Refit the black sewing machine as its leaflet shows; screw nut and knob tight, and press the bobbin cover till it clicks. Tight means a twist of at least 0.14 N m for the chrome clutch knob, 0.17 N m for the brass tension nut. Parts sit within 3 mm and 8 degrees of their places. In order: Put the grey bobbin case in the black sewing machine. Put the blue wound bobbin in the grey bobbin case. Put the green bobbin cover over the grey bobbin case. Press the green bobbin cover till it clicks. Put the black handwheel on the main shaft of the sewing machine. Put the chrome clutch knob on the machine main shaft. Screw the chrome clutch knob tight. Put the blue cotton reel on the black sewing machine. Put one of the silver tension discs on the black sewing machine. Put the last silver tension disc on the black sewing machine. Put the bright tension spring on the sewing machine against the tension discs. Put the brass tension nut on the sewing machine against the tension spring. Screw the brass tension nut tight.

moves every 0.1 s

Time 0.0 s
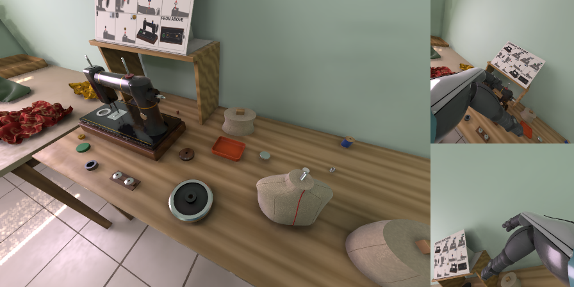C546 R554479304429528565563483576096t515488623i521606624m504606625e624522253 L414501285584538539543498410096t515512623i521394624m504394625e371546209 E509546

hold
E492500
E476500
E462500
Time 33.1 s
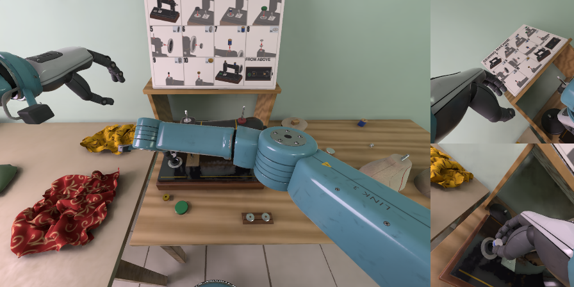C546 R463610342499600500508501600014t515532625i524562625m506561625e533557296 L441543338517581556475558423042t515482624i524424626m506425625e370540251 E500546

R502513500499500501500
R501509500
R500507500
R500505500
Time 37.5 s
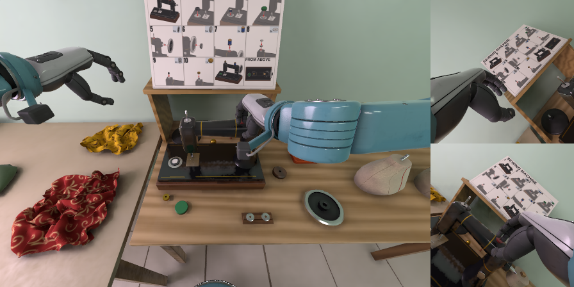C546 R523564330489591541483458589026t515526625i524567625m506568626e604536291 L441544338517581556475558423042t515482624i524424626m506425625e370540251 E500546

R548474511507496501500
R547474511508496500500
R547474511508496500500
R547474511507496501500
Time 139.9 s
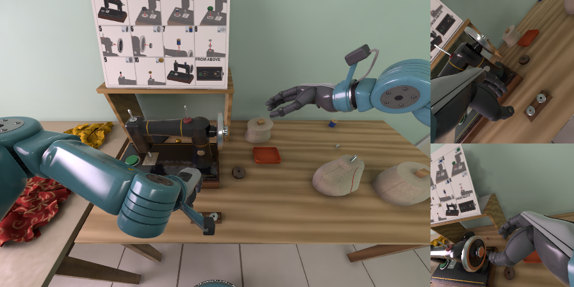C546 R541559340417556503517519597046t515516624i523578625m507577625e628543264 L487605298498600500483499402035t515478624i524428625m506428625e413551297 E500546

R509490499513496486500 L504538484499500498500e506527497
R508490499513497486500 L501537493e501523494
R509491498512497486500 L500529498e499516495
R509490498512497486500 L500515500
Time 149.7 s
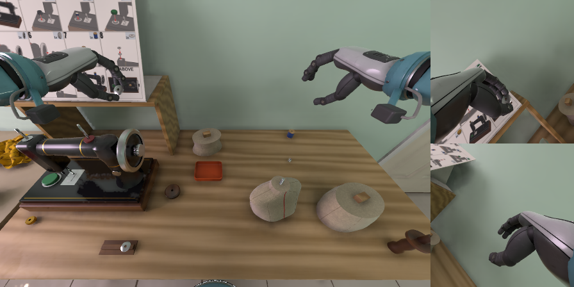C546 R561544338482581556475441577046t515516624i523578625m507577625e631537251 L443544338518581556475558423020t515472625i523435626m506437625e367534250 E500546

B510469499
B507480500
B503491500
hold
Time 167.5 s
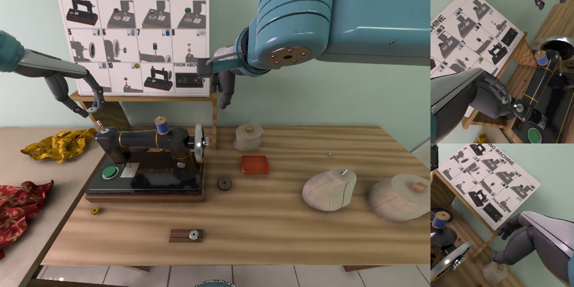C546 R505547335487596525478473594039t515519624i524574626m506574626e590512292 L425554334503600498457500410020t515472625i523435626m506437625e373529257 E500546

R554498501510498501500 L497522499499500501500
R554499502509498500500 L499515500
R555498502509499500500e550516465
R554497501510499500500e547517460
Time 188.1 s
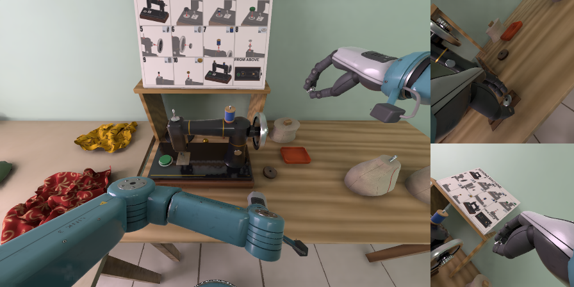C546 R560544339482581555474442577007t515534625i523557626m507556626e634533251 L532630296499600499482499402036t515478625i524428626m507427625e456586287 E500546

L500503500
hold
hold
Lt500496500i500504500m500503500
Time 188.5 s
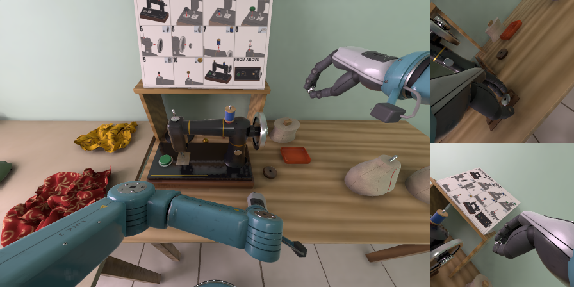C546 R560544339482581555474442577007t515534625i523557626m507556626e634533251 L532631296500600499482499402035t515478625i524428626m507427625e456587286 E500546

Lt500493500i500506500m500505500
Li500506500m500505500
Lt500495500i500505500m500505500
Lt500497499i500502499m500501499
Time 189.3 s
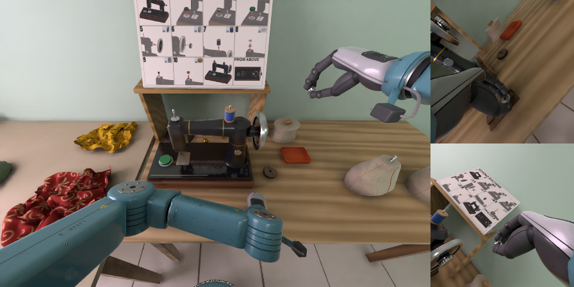C546 R560544339482581555474442577007t515534625i523557626m507556626e634533251 L532631296500600500482499402019t515469624i524435625m507435625e456587286 E500546

Lt501495499
Lt501497499i500504499
Li500503499m500501500
L500493500t501497499
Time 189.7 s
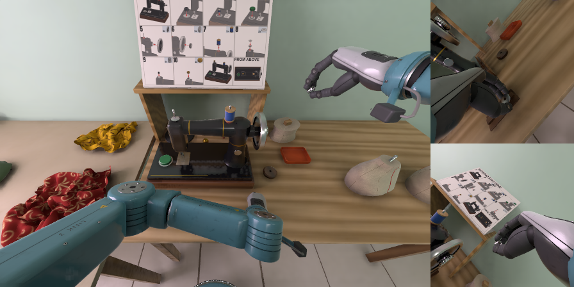C546 R560544339482581555474442577007t515534625i523557626m507556626e634533251 L532631296500600500482499402019t515470624i524435625m507435625e456587286 E500546

L500480500
L498470502502500500500t501496499
L493467506504501501500t501495499
L484466512508502501500e489483514
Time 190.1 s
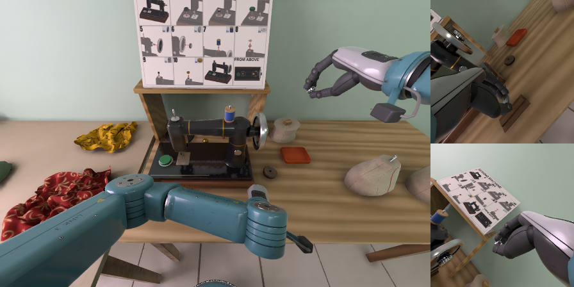C546 R560544339482581555474442577007t515534625i523557626m507556626e634533251 L531620297500600502482502402019t515470624i524435625m507435625e456583289 E500546

L475465518513503501500e480479517
L470465521516503501500m500502499e473478517
L468466523517504501500t501495499i499504499e470477515
L468466524518504502500t501494499
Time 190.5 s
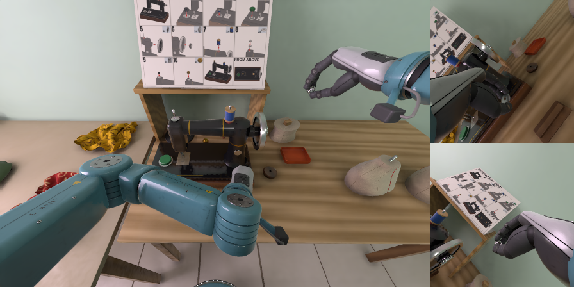C546 R560544339482581555474442577007t515534625i523557626m507556626e634533251 L518604308499596527476526406019t515469624i524435625m507436625e445574295 E500546

L468466524518504502500
L468466523517503501500t501493498m500502499
L468466524517503501500i499505499
L468465525511504502500e458470502
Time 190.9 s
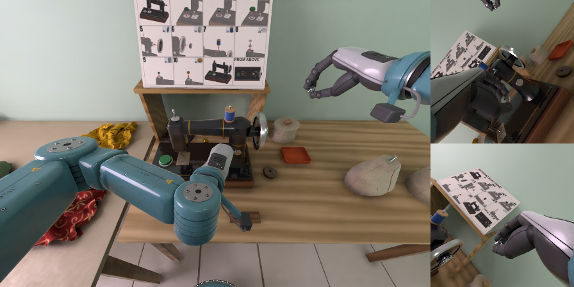C546 R560544339482581555474442577007t515534625i523557626m507556626e634533251 L504589319500587549471547417019t515469624i524435625m507436624e430565299 E500546

L467465527500504502500e454467498
L467464528490503501500e453467493
L467464529485503501500t501495499i500504499e456468490
L468463529483504501500t501494499
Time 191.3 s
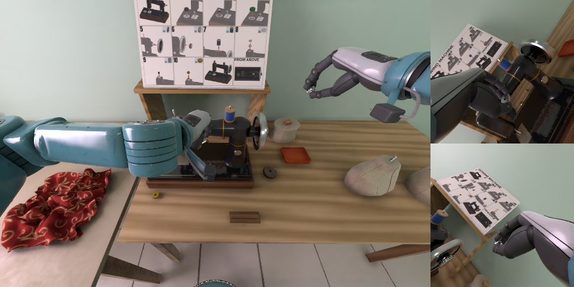C546 R560544339482581555474442577007t515534625i523557626m507556626e634533251 L491574330500593537465534413019t515469624i524435625m507436624e411551296 E500546

L468463529482504501500i499505499
L468463528482504501500
L468464528483504501500
L471469526484503500500t501494499i500503499
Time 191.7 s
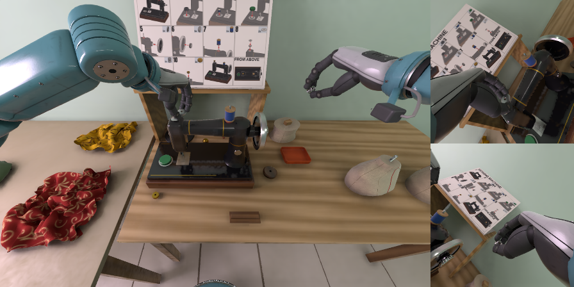C546 R560544339482581555474442577007t515534625i523557626m507556626e634533251 L479561340500599515460514409019t515469624i524435625m507436624e402540292 E500546

L475479523486503500500t501495499
L482496516490502501500t501496499m500501500
L491513508495501501500
L497518502t500497499i499503500
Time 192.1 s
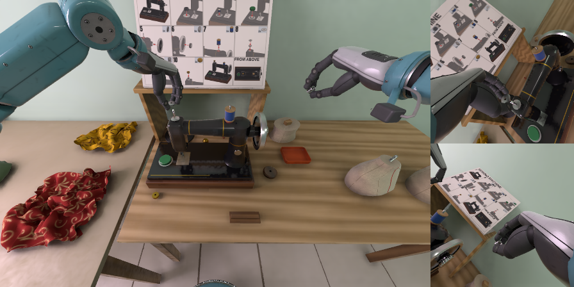C546 R560544339482581555474442577007t515534625i523557626m507556626e634533251 L471558346500600500457500410019t516470624i524435625m507436625e402538292 E500546

L499511500
Lm500501500
hold
Lt501497499i500502499
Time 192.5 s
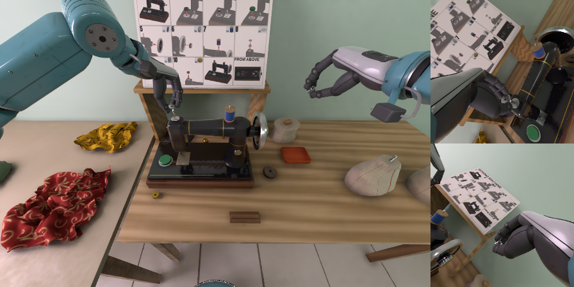C546 R560544339482581555474442577007t515534625i523557626m507556626e634533251 L471560346500600500458500409020t515470624i524435626m507436625e401539292 E500546

L500501500t500498500m499500500
L501504500501500497500
L501506501502500494500t500496499
Lt501496499
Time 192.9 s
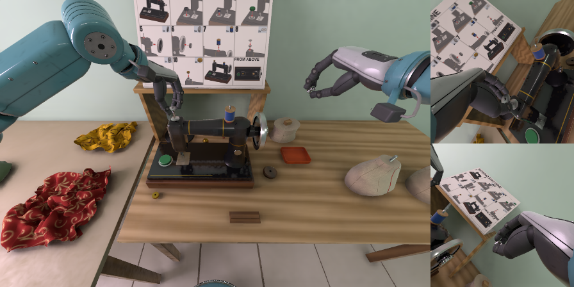C546 R560544339482581555474442577007t515534625i523557626m507556626e634533251 L471562346505600501458503409020t515470624i524435625m506435625e400541291 E500546

L499501500501500498500i500503500m501501500
hold
hold
hold
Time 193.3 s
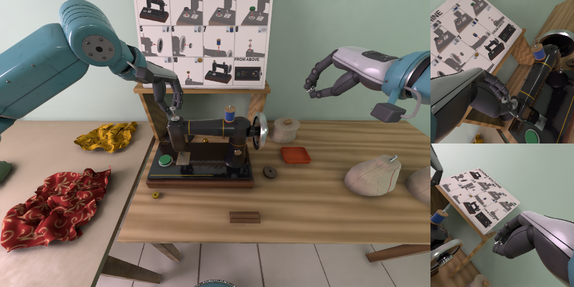C546 R560544339482581555474442577007t515534625i523557626m507556626e634533251 L471562346505600502458504410019t515470624i524435626m507435625e399542290 E500546

L500501500t500498500i499502499
L500501501
Lt500498500
Lm499500500
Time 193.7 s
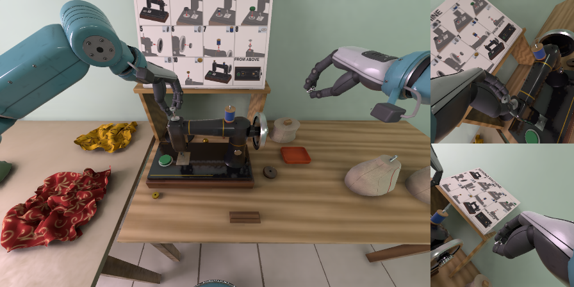C546 R560544339482581555474442577007t515534625i523557626m507556626e634533251 L471562347505600502458504410020t515471625i524435626m507436625e399542290 E500546

Lt500498499i500501500
Lm500499500
hold
hold
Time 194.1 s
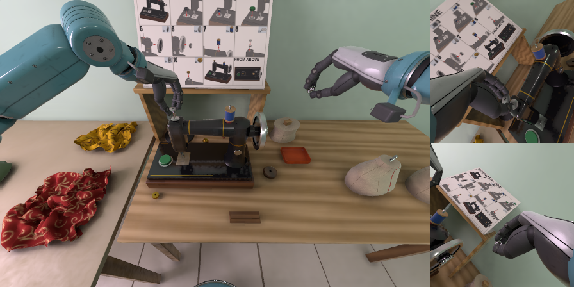C546 R560544339482581555474442577007t515534625i523557626m507556626e634533251 L471562347505600502458504410021t515471624i524435626m506435625e399542290 E500546

L500501500t501496499i500502499m500501499
L500502500t501495499i500503499
hold
Lt501495499i499503499m500502500
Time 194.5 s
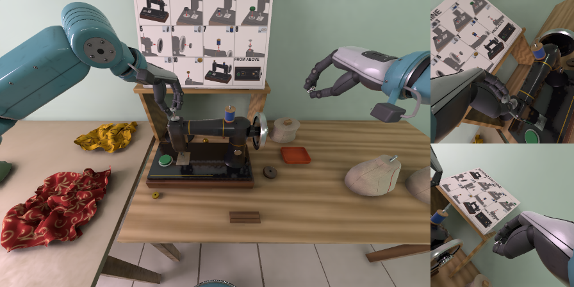C546 R560544339482581555474442577007t515534625i523557626m507556626e634533251 L471563347505600502458504410019t515470624i524435625m506435624e399542290 E500546

Lt501494499i499504499
hold
hold
Lt501496499i499503500m500501500
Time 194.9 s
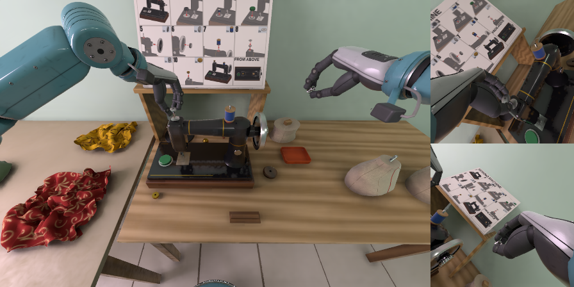C546 R560544339482581555474442577007t515534625i523557626m507556626e634533251 L471563347505600502458504410019t515470624i524435625m506436625e399542290 E500546

L500501500
hold
Lt500497500i500503499m500500499
Lt500498500i500502499
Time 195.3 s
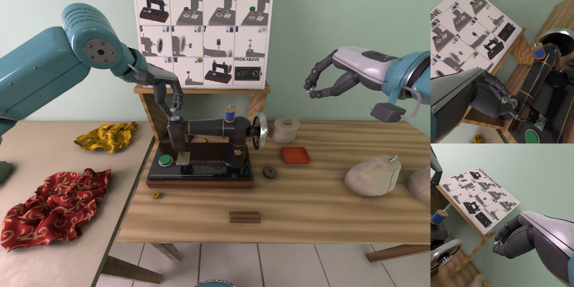C546 R560544339482581555474442577007t515534625i523557626m507556626e634533251 L471563347505600502458504410020t515470625i524435626m506436625e399542290 E500546

hold
Lt500498499m500500501
L500502500m500499501
L500506500
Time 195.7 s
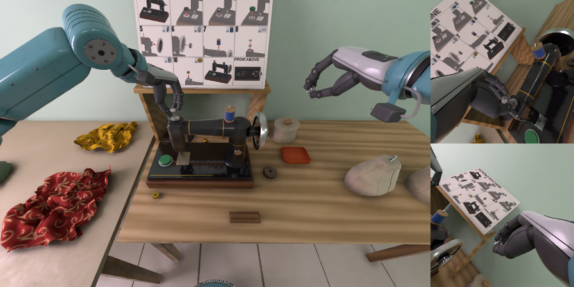C546 R560544339482581555474442577007t515534625i523557626m507556626e634533251 L471564347505600502458504410020t515471624i524435626m506435625e399543290 E500546

L500509500
L500510500t501496499i500503499m500501499
L500510499t501495499e498501498
L500510499m500502500
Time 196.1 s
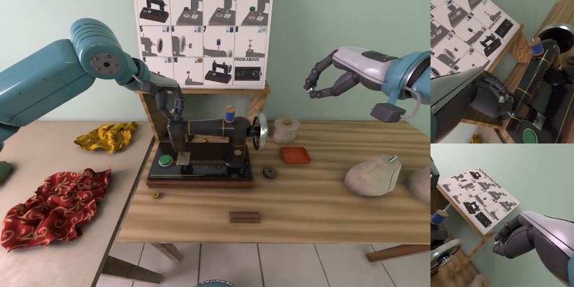C546 R560544339482581555474442577007t515534625i523557626m507556626e634533251 L471568346505600502458504410015t516467624i524438625m506436624e398544289 E500546

L500507500m500501500
Lt500498500
Lt499501500i500499500m500499500
hold
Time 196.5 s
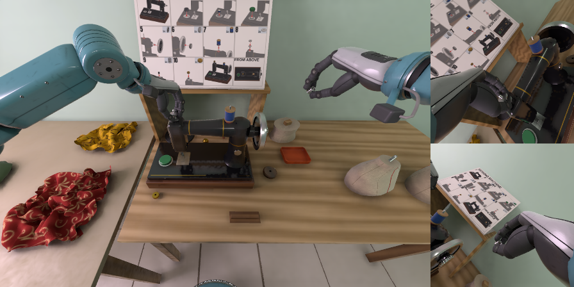C546 R560544339482581555474442577007t515534625i523557626m507556626e634533251 L471569347505600502458504410014t516466623i524438625m506436625e398545289 E500546

hold
Lt500502501i500499501
Lt500505501i500496501m500497501
Lt500509501i500494501m500495501
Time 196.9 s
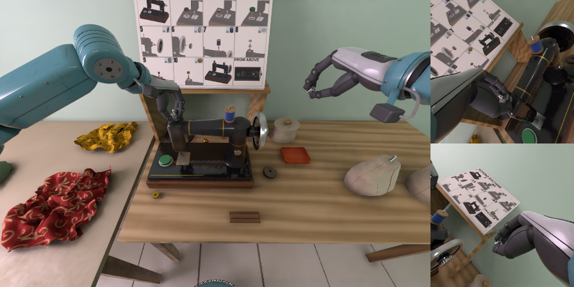C546 R560544339482581555474442577007t515534625i523557626m507556626e634533251 L471569347505600502458504410020t515470624i524435626m506434625e398545289 E500546

L500501500t500508500i500493500m500494500
Lt500506500
Lt500504500
Lt500503500
hold
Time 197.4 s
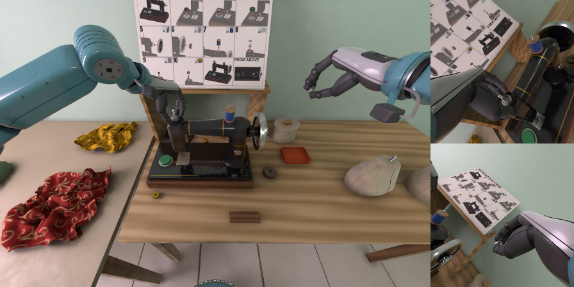C546 R560544339482581555474442577007t515534625i523557626m507556626e634533251 L471569346505600502458504410032t515477624i524429625m506429625e398545289 E500546

hold
hold
R484501502497501499500 L500486500
R467502504494502498500 L499473500
R454502505491502498500 L495467499503500500500t500499500
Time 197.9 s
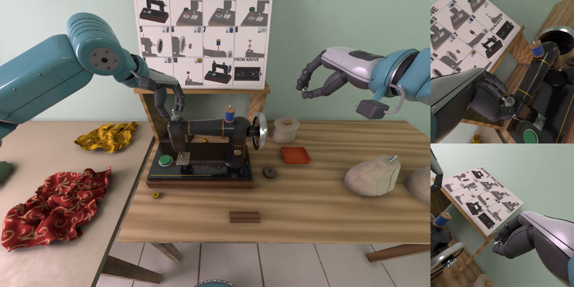C546 R554545339483584552474446580007t515534625i523557626m507556626e631530258 L471564346505600502458504410034t515478624i524429625m506429625e398542290 E500546

R450502505490502498500 L490470497506499499500
R447502505490502497500e460475550 L481476493511497497500e493495494
R446502505490502497500e454474546 L473482491515496495500e468502473
R447503505490503497500e450477541 L467487489517496493500
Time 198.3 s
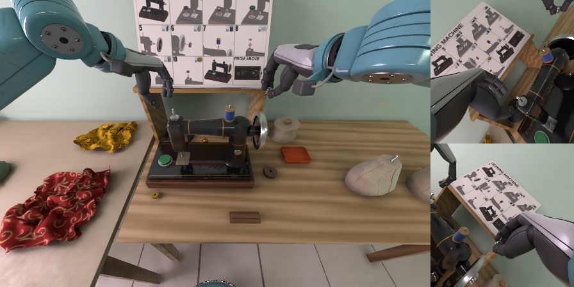C546 R533545341488591539475459588007t515534625i523557626m507556626e615520278 L464553344508598517461519410033t515477624i524429625m506429625e391540284 E500546

R447502505490503498500e448481536 L467485488518497493500
R447504505490502497500e447485531 L469488488518496494500
R447503506490502497500e443486526 L469487490517496494500
R447503506490502498500 L469488490517496494500
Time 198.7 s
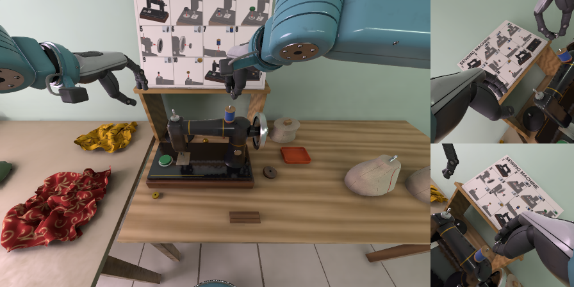C546 R511547343493597525477474594007t515534625i523557626m507556626e592513292 L451547341516589542469545416033t515477624i524429625m506429625e376543266 E500546

R447502506491502498500 L472488490516497495500
R448503505490502498500 L484493493510498497500
R448503505490502497500 L494498498
R449504506490502498500e438498502
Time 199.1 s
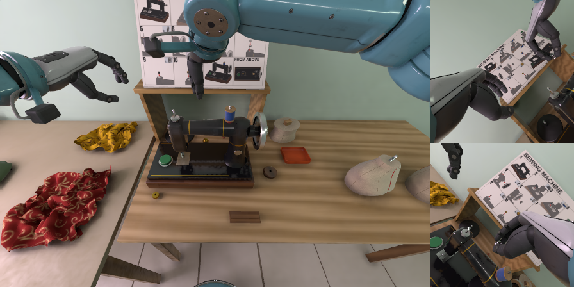C546 R491548344497599512479487597007t515534625i523557626m507556626e566512298 L443544339518581556474559423033t515477624i524429625m506429625e371543254 E500546

R452506506491502498500
R462509505494502498500
R474514503496502499500
R487519502
